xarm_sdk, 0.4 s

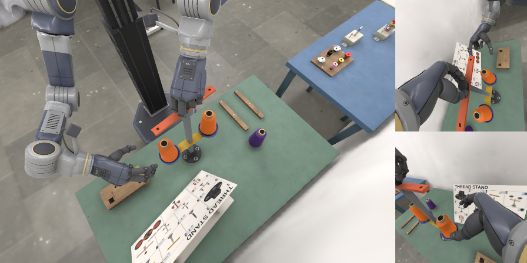R 533 -263 333, -10 72 -69, 99 16 2, 80, tips 15 -1 124, 23 94 126, 6 94 126, -10 40 66, -21 39 60. L 520 -86 450, 0 0 -100, -62 78 0, 25, tips 16 -27 125, 24 -67 126, 6 -67 125, -10 -42 57, -22 -42 51. Base. Camera 767 -222 900, -33 23 -92, 61 79 -1
right.set_servo_cartesian([533.4, -263.3, 332.7, 178.3, -46.4, 100.7])
right.set_gripper_position(710)
right.move_thumb(14.6, -1.1, 124.4)
right.move_index(23.4, 94.0, 125.6)
right.move_middle(6.0, 94.1, 125.6)
right.move_ring(-9.6, 39.8, 66.0)
right.move_little(-21.4, 38.9, 59.7)
left.set_servo_cartesian([519.8, -86.4, 449.6, -180.0, -0.1, -141.6])
left.set_gripper_position(224)
left.move_thumb(15.9, -26.6, 124.6)
left.move_index(23.6, -66.9, 125.7)
left.move_middle(6.2, -66.9, 125.1)
left.move_ring(-10.3, -42.5, 56.7)
left.move_little(-22.0, -41.6, 51.5)
base.move(0.0, 0.0, 0.0)

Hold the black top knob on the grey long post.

right.set_servo_cartesian([533.5, -263.0, 332.7, 178.3, -46.3, 100.7])
right.move_thumb(14.6, -1.0, 124.4)
right.move_index(23.4, 94.0, 125.7)
right.move_middle(6.0, 94.7, 125.6)
right.move_ring(-9.7, 39.7, 65.9)
right.move_little(-20.9, 39.0, 59.1)
left.set_servo_cartesian([519.4, -86.7, 449.7, -180.1, -0.1, -144.9])
left.set_gripper_position(91)
left.move_thumb(16.0, -32.0, 123.5)
left.move_index(22.7, -61.9, 124.8)
left.move_middle(6.2, -65.9, 125.1)
left.move_ring(-10.2, -41.9, 59.6)
left.move_little(-21.2, -40.6, 53.5)
base.move(-0.1, 0.0, 0.0)
